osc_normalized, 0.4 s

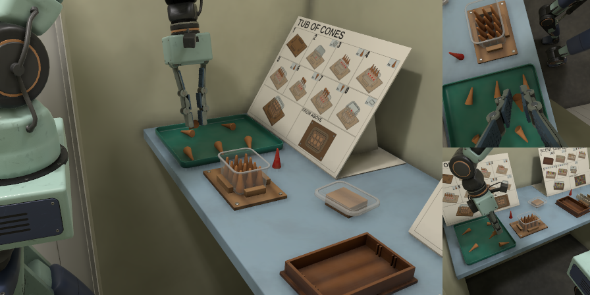R 378 294 93, 3 -27 -96, -99 -12 0, 19. Camera 128 -667 476, 28 86 -42, 95 -31 0

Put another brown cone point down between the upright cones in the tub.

[0.160, -0.474, 0.155, -0.642, -0.105, 0.140, 0.75]
